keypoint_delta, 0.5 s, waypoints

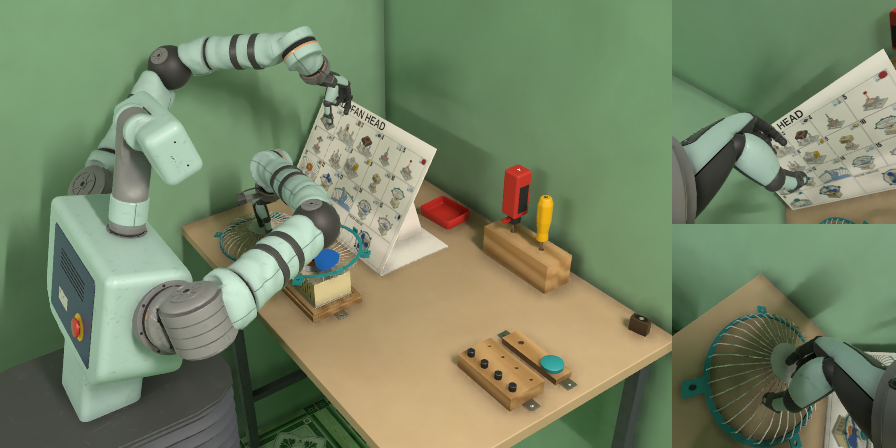R -209 964 1496, 7 98 -19, -37 20 91, 26, tips 13 15 105, 12 71 105, 5 37 62. L -29 694 1527, 0 100 0, -61 0 -79, 28, tips 13 -11 104, 12 -68 105, 5 -37 62. Base. Camera 1006, -3 54 84, 100 5 0

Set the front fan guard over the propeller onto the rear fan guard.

R498503506498501505503499493t501503499i501493499m500500497 L501500500496500496501500503t499500500i500500500m500500500 B500500500
